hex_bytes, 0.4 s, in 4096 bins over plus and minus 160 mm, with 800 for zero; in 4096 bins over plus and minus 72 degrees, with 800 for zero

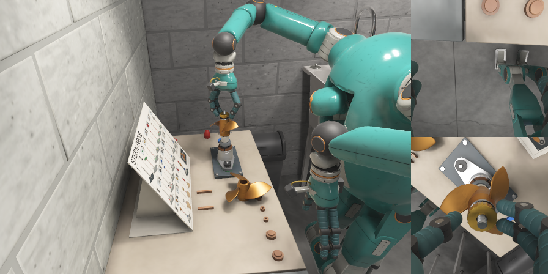R 44 448 999, -1 100 -1, -79 -1 61, 37, tips 0 -28 145, 12 26 147, -12 26 146. L 231 547 547, 0 100 0, -5 0 100, 126, tips 0 75 145, 12 -74 147, -12 -74 147. Base. Camera 1453, -3 47 88, 100 5 0

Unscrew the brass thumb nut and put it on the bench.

80C80B7FD7FC806D00B4E800800800800800800800800800800800800800800800000800800800800800800800800800800800800
